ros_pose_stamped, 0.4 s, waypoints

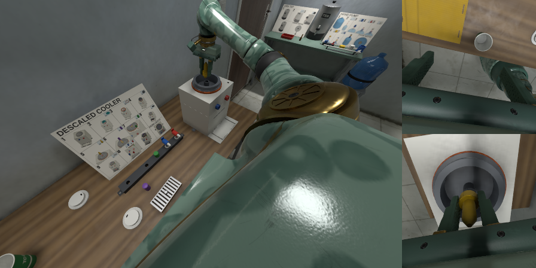R 445 -560 333, 2 1 -100, 100 9 2, 29. L 301 414 347, 1 0 -100, 0 -100 0, 110. Base. Camera 90 -59 670, 36 -47 -80, -79 -61 0
right_pose: {position: {x: 0.4454, y: -0.5602, z: 0.3328}, orientation: {x: 0.673, y: 0.739, z: 0.009, w: 0.006}}
right_gripper: {position: 0.0289}
left_pose: {position: {x: 0.3014, y: 0.4144, z: 0.3473}, orientation: {x: 1.000, y: 0.000, z: 0.004, w: 0.001}}
left_gripper: {position: 0.1100}
base: {forward: 0.0000, left: 0.0000, turn_left: 0.000}

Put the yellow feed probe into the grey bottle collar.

right_pose: {position: {x: 0.4450, y: -0.5721, z: 0.3291}, orientation: {x: 0.658, y: 0.753, z: 0.006, w: 0.005}}
right_gripper: {position: 0.0003}
left_pose: {position: {x: 0.3013, y: 0.4146, z: 0.3473}, orientation: {x: 1.000, y: 0.000, z: 0.004, w: 0.001}}
base: {forward: -0.0001, left: 0.0000, turn_left: 0.000}
